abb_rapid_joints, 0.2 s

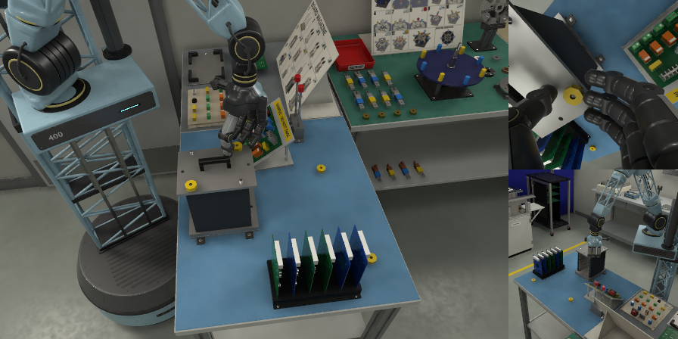R joints -39 24 12 122 -18 39 -48, 421 371 228, 4 -12 -99, -38 92 -13, 37, tips 0 -64 176, 30 -2 169, 0 -4 169, -30 -2 169. Torso joints 630. Base. Camera 1076 29 928, -58 33 -75, 53 85 -4
MoveAbsJ [-38.9,24.1,12.0,122.2,-17.8,39.3,-48.0], vmax, fine, tool0;
g_MoveTo 36.9;
Set_thumb [0.0,-64.3,176.2];
Set_index [30.3,-2.0,169.0];
Set_middle [0.0,-4.0,168.7];
Set_ring [-30.3,-2.4,168.7];
Set_torso [629.5];
Set_base [0.0,0.0,0.0];

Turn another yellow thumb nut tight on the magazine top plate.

MoveAbsJ [-39.4,24.0,12.1,122.5,-19.3,39.2,-49.1], vmax, fine, tool0;
g_MoveTo 36.7;
Set_thumb [0.0,-64.8,176.1];
Set_index [30.3,-2.1,169.1];
Set_middle [0.0,-3.9,168.4];
Set_ring [-30.3,-2.4,169.4];
